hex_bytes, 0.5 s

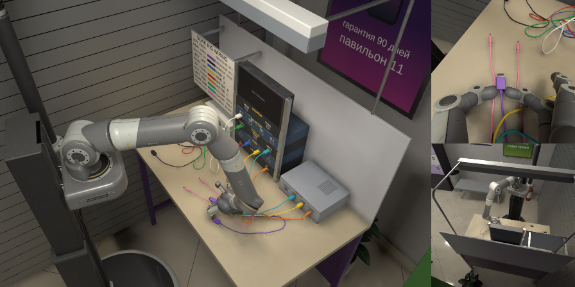R -1 1327 1043, -44 70 57, 69 -14 71, 13, tips 0 -23 157, 30 103 172, 0 13 160, -30 117 164. Camera 1338, 0 69 73, 100 0 0

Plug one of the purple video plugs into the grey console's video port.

9CE7216567AF9B389EFFF8008137F78007B48238007F47F98007AC836
